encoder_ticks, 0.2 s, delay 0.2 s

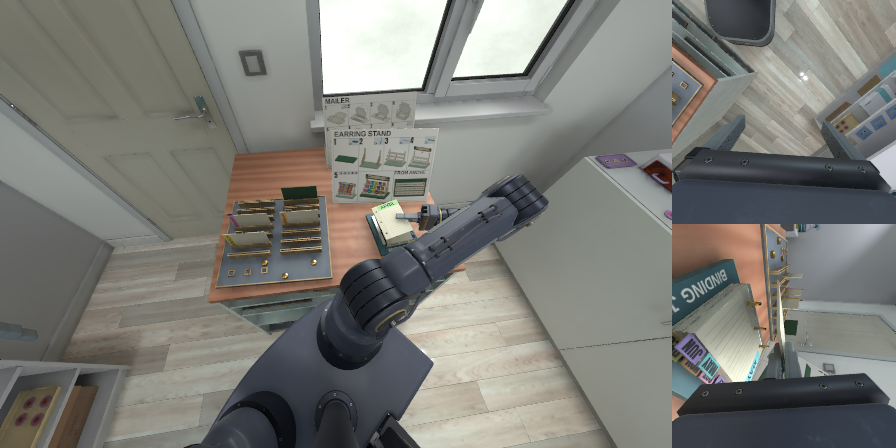R joints 110 55 23 78 37 94 -67, 185 -550 101, 81 57 -16, 5 19 98, 3. L joints 3 19 -9 82 -17 76 -8, 471 357 301, 0 0 -100, 0 100 0, 110. Torso joints 574. Base. Head -46 56. Camera 21 -53 756, 39 -40 -83, -72 -69 0
3297,2670,2308,2932,2472,3117,1282,3,2087,2266,1949,2981,1851,2908,1960,110,574,0,0,2048,1525,2684

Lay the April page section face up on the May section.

3301,2718,2295,2879,2490,3138,1321,0,2087,2266,1949,2981,1851,2908,1960,110,574,0,0,2048,1525,2684
